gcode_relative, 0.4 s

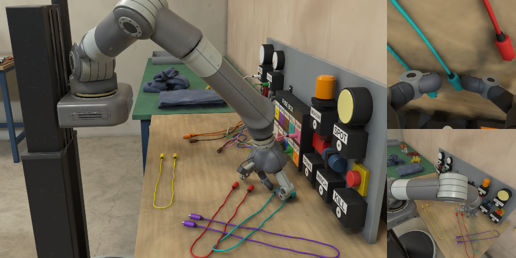R 602 -206 13, 28 18 -94, -41 91 5, 23, tips 0 -24 158, 30 122 159, 0 22 160, -30 125 157. Base. Camera 294 -1254 573, 6 95 -32, 100 -7 -1

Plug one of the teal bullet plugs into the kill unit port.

G91 G1 X-0.2 Y-0.1 Z-9.5 A0.0 B0.0 C0.0 S23.1
